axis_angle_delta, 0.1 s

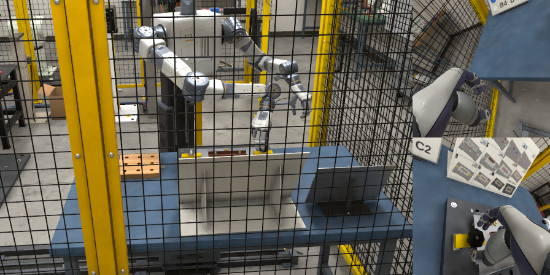R 534 93 103, 0 0 -100, 58 -82 0, 48, tips 14 15 124, 24 78 125, 6 79 125, -10 41 65, -21 39 59. L 373 412 121, 1 -7 -100, -98 -21 0, 35, tips 15 -22 124, 24 -72 125, 6 -72 125, -10 -40 66, -22 -39 59. Base. Camera 1895 -935 910, -79 44 -42, 49 87 0

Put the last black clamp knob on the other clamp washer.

right position: 0.1 0.0 1.0; rotation: 0.00 0.00 1.00 8.9; thumb: 0.0 0.0 0.0; index: 0.0 0.1 0.1; middle: 0.0 0.0 0.0; ring: 0.0 0.0 0.1; little: 0.0 0.0 0.0
left position: 0.0 0.0 0.0; gripper: 3.5; thumb: 0.0 0.0 0.0; index: 0.0 0.0 0.0; middle: 0.0 0.0 0.0; ring: 0.0 0.0 0.0; little: 0.0 0.0 0.0
base: 0.0 0.0 0.0
